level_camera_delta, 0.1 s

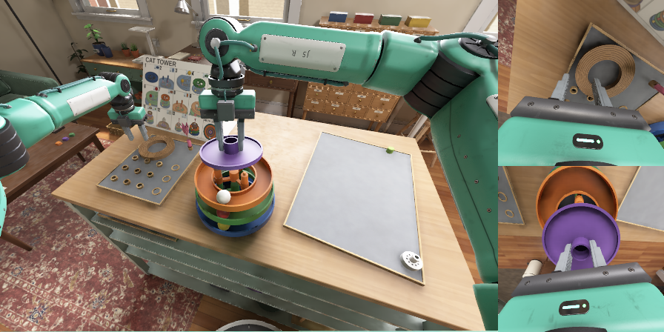R -42 308 372, 1 98 -18, 100 -2 -4, 34. L -432 490 639, -1 100 1, 100 1 0, 46. Base. Camera 560, 0 71 70, 100 0 0

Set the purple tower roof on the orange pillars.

R499488487481500497490 L500500500 B500500500
